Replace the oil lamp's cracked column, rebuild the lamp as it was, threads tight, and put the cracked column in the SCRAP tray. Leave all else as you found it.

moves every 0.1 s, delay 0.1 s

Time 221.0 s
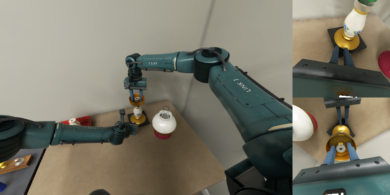C536 R486594371500600500400500497037e547529329 L480629358516560578598500480016e418553283

R500501501500445500500
R499501500499445499500
R500501500499445499500e498501500
R499500501500444500500
R499500501500444500500
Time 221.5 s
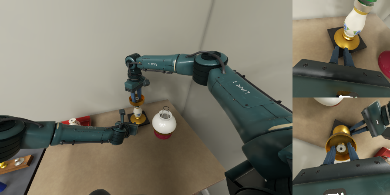C536 R486594371501600500452500412037e547531329 L480629358516560578598500480016e418553283

R500501500499445500500
R500501500499445500500
R500500500500445500500
R500500500500445500500
R500501500500445500500
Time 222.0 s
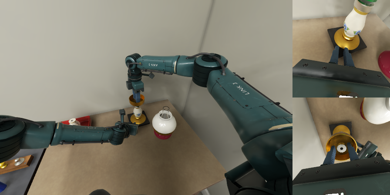C536 R486594371500600500552500415037e548533330 L479629358516560578598500480016e418553283

R500501500499445500500
R500501501499445500500e498498500
R500501501500445500500
R500500500500445500500
R501500500500447499500
